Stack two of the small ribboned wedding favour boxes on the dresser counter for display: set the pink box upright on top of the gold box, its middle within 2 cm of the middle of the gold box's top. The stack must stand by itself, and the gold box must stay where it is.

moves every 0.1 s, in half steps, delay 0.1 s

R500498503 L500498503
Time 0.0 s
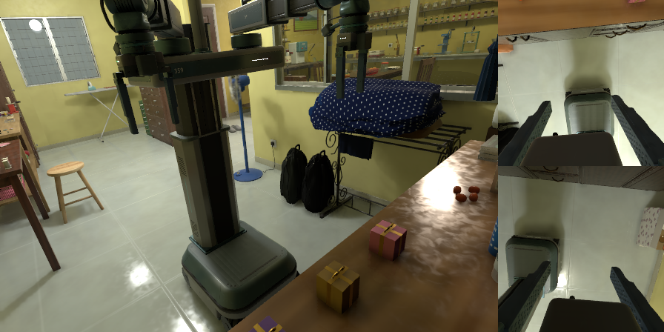C522 R448533395500600500422500438080e445471420 L566533435500600500422500437080e555471459

L500498497498500499500
L497498488497500498500
L493496472494500495500
L489496454489500492500
L484494434484500488500
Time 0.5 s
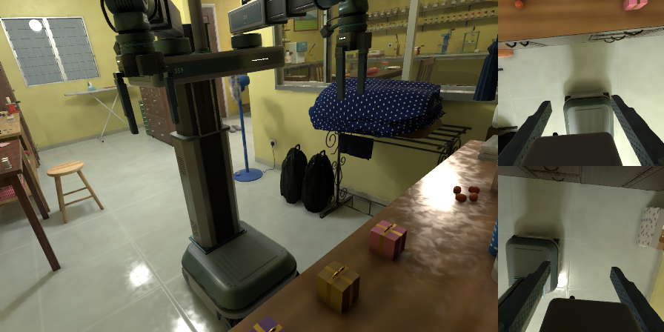C522 R448533395500600500422500438080e446471420 L564533429504600495422500437080e552471455

L481492419481500486500
L479488410479500485500
L479484407479500482500
L480482406477500483500
L480478406477500483500
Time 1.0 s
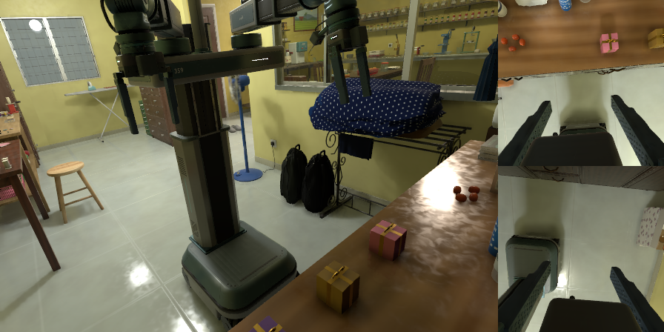C522 R448533395500600500422500438080e446471420 L560531406518596479422501437080e542471445

L481478411479500485500
L481478421481500486500
L485478437484500488500
L488480449487500490500
L492484464490500493500
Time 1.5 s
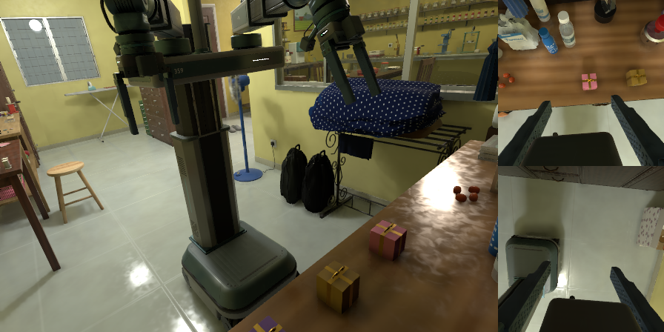C522 R448534395500600500422500438080e446471420 L555526382531587462422500437080e530471431

L495488479
L499492492497500498500
hold
hold
L499496504
hold
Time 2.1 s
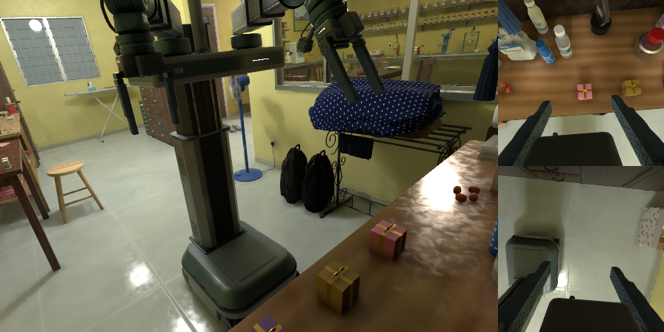C522 R448534395500600500422500438080e446471420 L554525379533586460422500437080e529471429

hold
R499500504 L500502503
R499508504e500512500 L500510503e501512498
R499518502e500522500 L500518503e500522500
R499528502e500530500 L499528504e500530500
R500536503e500538500 L499536504e500538500
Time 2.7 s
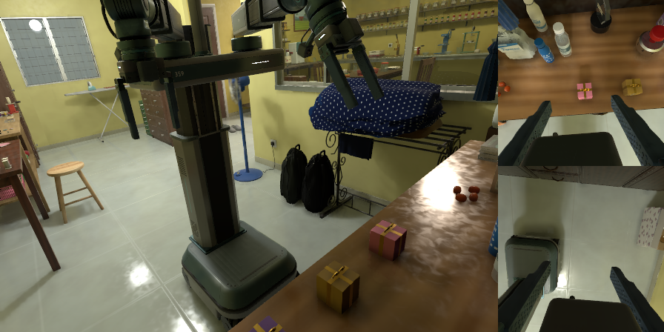C522 R448537395500600500422500438080e445473420 L554528379532586460422500437080e529473429

R500544503e500542500 L500544503e502542497
R500550503e500544500 L500550503e505544494
R500554503e500544500 L500554503e506544492
R500554503e500542500 L500552503e504542495
R500552503e500542500 L500548503e501542498
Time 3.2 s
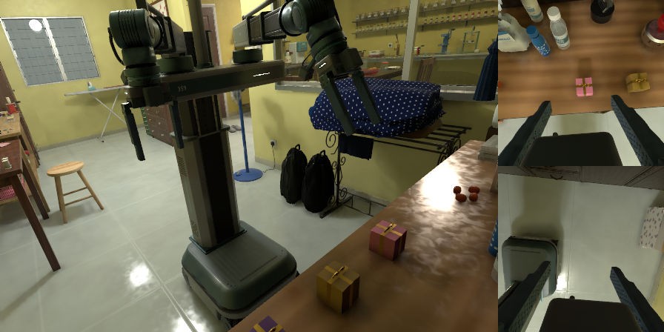C522 R448549395500600500422500438080e445485420 L554541379531587461422500437080e529485429

R499554504e499542502 L499550504e501542498
R499554504e499542502 L499548504e501542498
R500554503e500542500 L500548503e501542498
R500554503e500542500 L500548503e501542498
R500554503e500542500 L500548503e501542498
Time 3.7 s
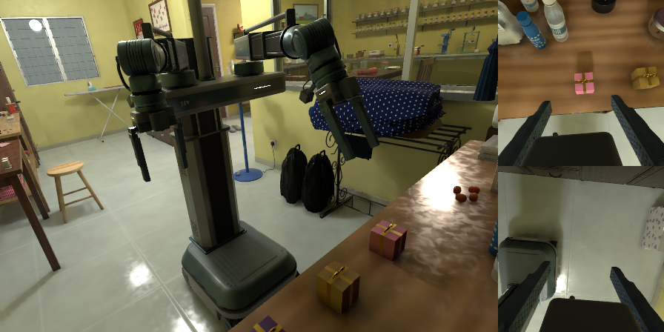C522 R448562395500600500422500438080e445497420 L554553379531587461422500437080e529497429

R500552503e500542500 L500548503e501542498
R500552503e500542500 L499548502e501542498
R500552503e500542500 L499548502e501542498
R499552502e500542500 L499548504e500542500
R499554502e500542500 L499550504e501542498
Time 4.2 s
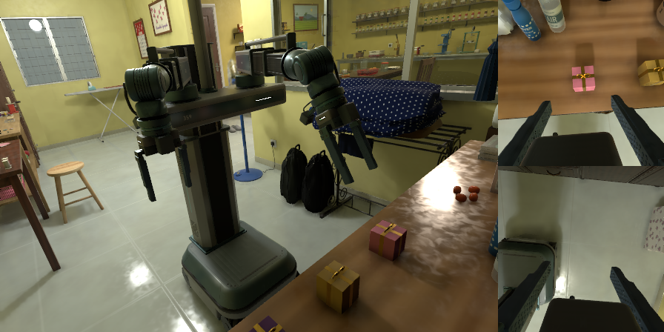C522 R448574395500600500422500438080e446510420 L554566379531587461422500437080e529510429

R500552503e499542502 L500548503e501542498
R500554503e499542502 L500550503e501542498
R500554503e499542502 L500550503e501542498
R499552504e499544502 L500548503e501544498
R499552504e499542502 L500548503e500542500
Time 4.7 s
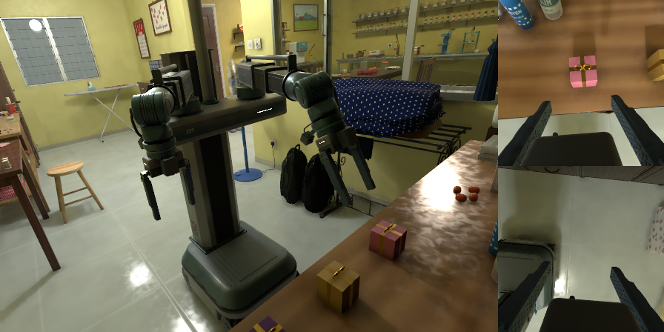C522 R448588395500600500422500438080e446525420 L554580379531587461422500437080e529525429

R500554503e500542500 L500548503e501542498
R499554502e500542500 L499548502e501542498
R499550502e500544500 L499546502e500544500
R500542503e500542500 L500538503e496542505
R500532503e500534500 L500528503e496534505
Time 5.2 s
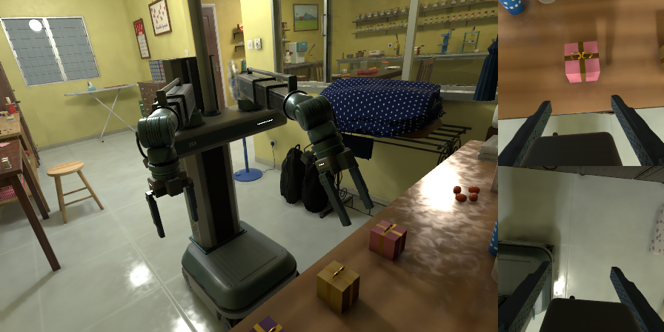C522 R448599395500600500422500438080e445535420 L554591379532586461422500437080e529535429

R500516503e500520500 L499516504e499520502
R500504503 Le500506500
hold
hold
L507498488502500501500
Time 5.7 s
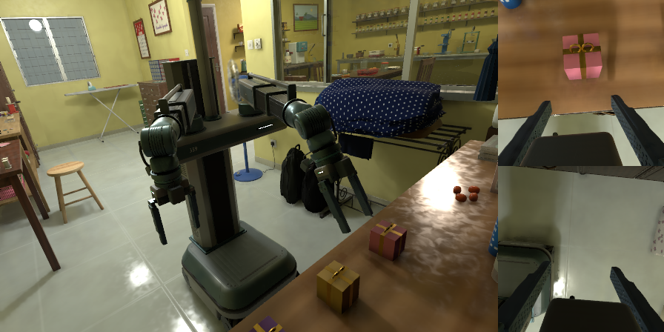C522 R448603395500600500422500438080e446540420 L554594379533586460422500437080e529540430

L517500470503500502500
L528504456504500505500
L534504448504500505490
L531502451505502504500
L529502461505502504479
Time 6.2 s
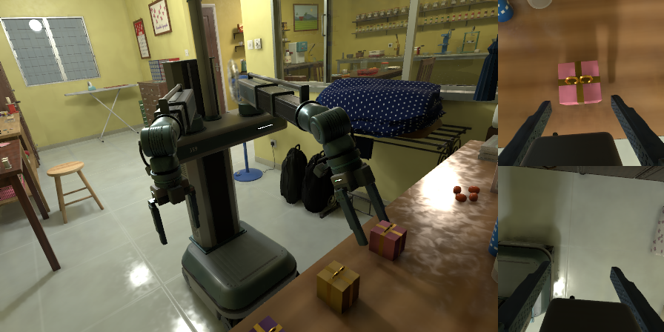C522 R448603395500600500422500438080e446540420 L561596367529588463422500438080e537540415

L521500475
L512498487
L505496496500500500500
hold
L500496503500500500488
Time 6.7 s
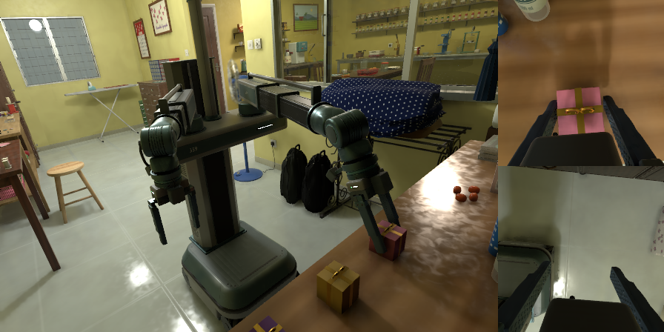C522 R448603395500600500422500438080e445540420 L564596363528589464422500438059e541540411

hold
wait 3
R499496502 L499494502
R499486502e500490500 L499486502e498490499
R500470503e500474500 L500470503e500474500
R500454503e500462500 L500454503e499462502
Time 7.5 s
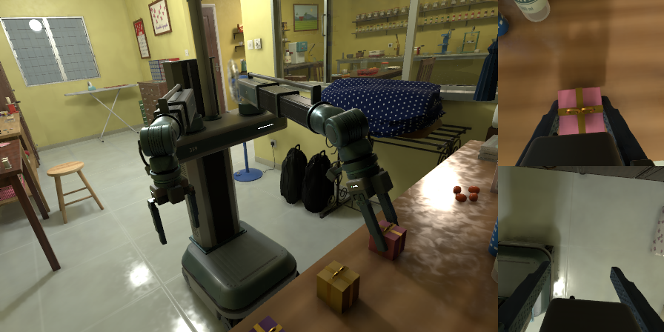C522 R448602395500600500422500438080e445539420 L564596363528589464422500438049e541539410

R500444503e500456500 L500444503e496456505
R500440503e500456500 L499440502e495456506
R502440501e500456500 L499442502e496456505
R502446501e500458500 L500448503e500458500
R500458503e500462500 L500462503e505462494
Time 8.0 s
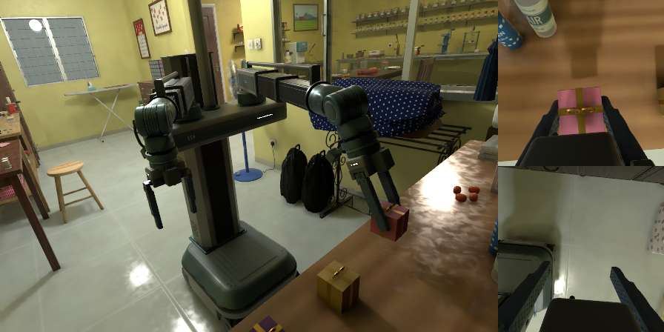C522 R448589395500600500422500438080e446525420 L564582363529588463422500438049e540525411

hold
hold
hold
R499498502
hold
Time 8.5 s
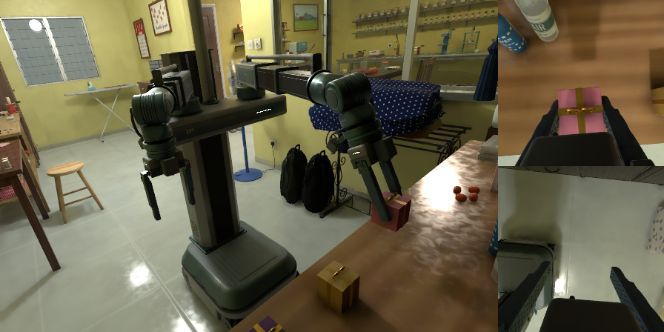C522 R448586395500600500422500438080e446523420 L564579363528589464422500438049e541523410

L497496500
L489496494
L476496482
L455496467
L440496453
L427496444
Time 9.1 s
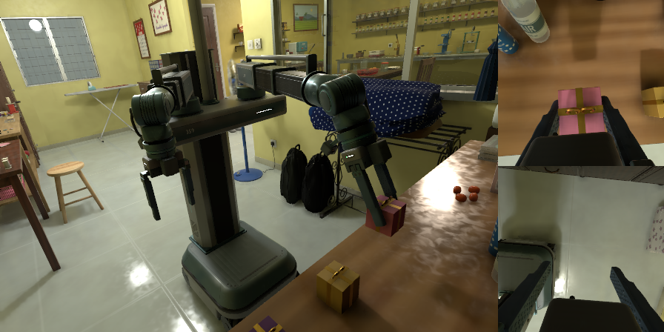C522 R448586395500600500422500438080e445523420 L559579359528589464422500438049e536523406

L424496441
L426496443
L430496446
L442496457
L455496470
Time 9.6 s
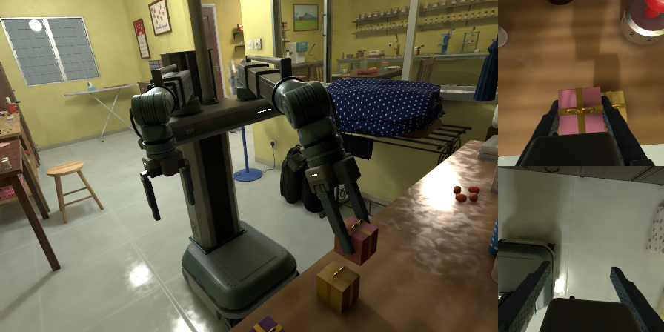C522 R448586395500600500422500438080e445523420 L537579341528589465422500438049e516523388

L471496481
L486496489
L495496496
hold
hold
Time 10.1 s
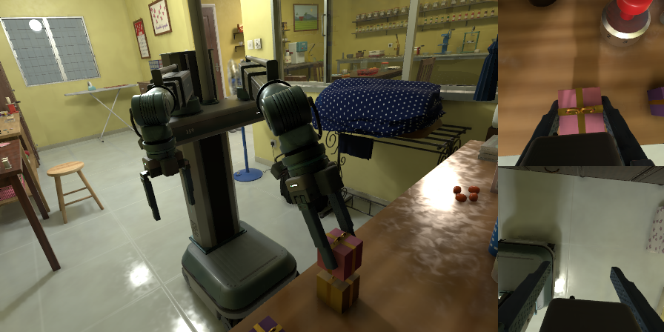C522 R448586395500600500422500438080e445523420 L531579337528589465422500438049e512523385

hold
L500496503
R500502503e500506500 L500502503e499506502
R500516503e500518500 L500514503e499518502
R500526503e500528500 L500524503e499528502
R502524501e500526500 L500522503e500526500
L500508503500502500500
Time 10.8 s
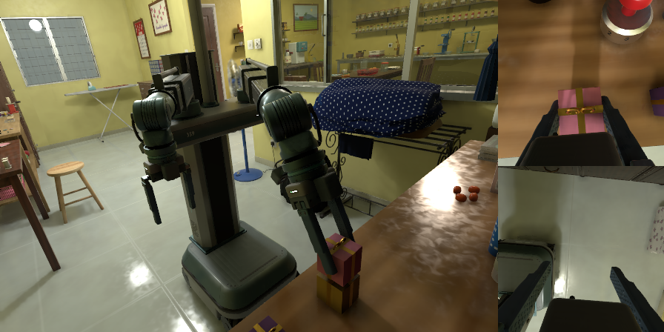C522 R448589395500600500422500438080e445526420 L531582337528589464422500438049e512526385

R500498503
hold
hold
L500496503500500500521
hold
hold
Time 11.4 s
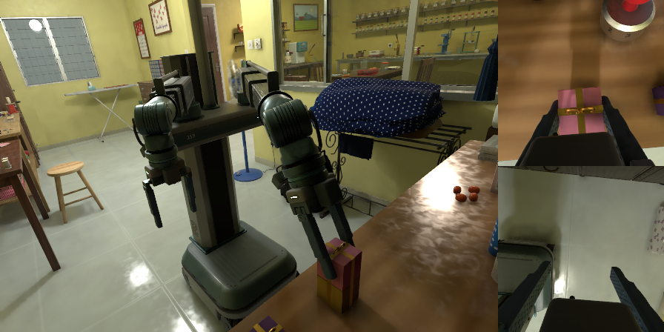C522 R448591395500600500422500438080e446528420 L531584337528589464421500438049e513528385

hold
hold
hold
L498496503500500500510
L494496508498500499500
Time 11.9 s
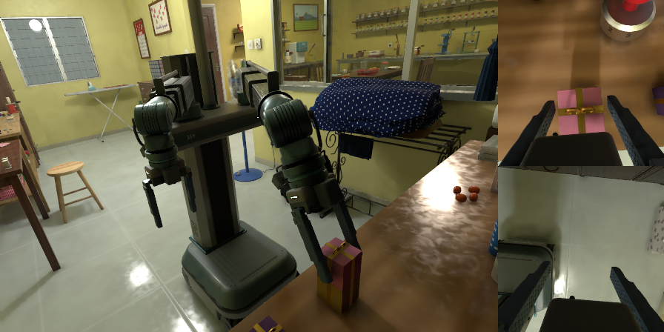C522 R448591395500600500422500438080e445528420 L531584337528589464421500438070e513528385

L490494517
L480492530497500498500
L471492543497500498500
L464490558495500496500
L464488573494500495500
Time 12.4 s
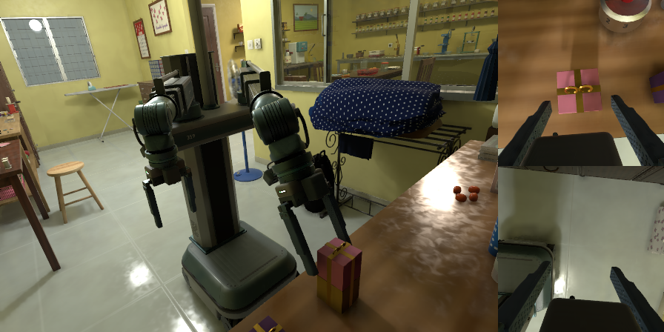C522 R448591395500600500422500438080e445528420 L527583342529588463421500438080e508528392

L466488577494500495500
L473490570495500496500
L485492554497500498500
L494494535497500498500
L497496518
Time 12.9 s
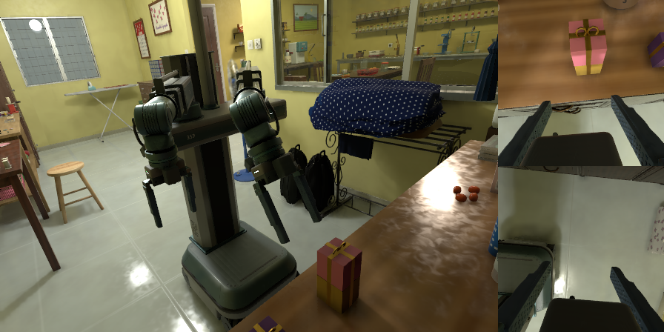C522 R448591395500600500422500438080e446528420 L519581361533585458421500438080e499528414

hold
hold
hold
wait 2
L502496504
L501496506
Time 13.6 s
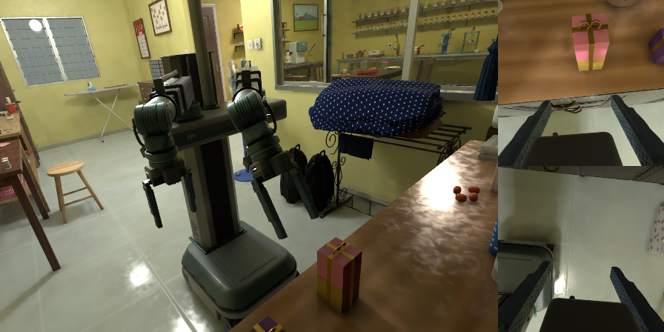C522 R448591395500600500422500438080e445528420 L519581362533585458421500438080e499528414

hold
hold
hold
hold
hold
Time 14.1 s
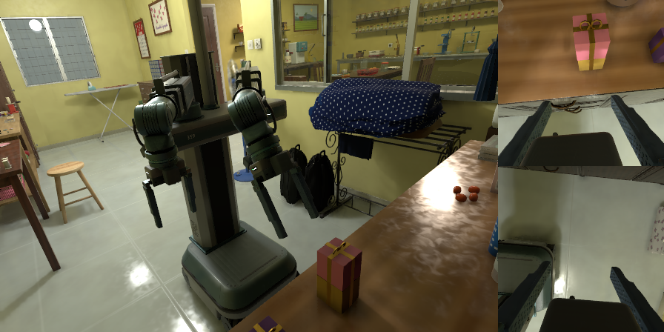C522 R448591395500600500422500438080e446528420 L519581362533585458421500438080e499528414

hold
hold
hold
hold
hold
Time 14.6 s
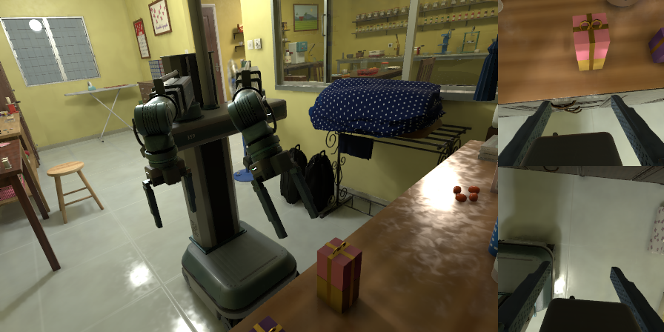C522 R448591395500600500422500438080e446528420 L519581362533585458421500438080e499528414

done
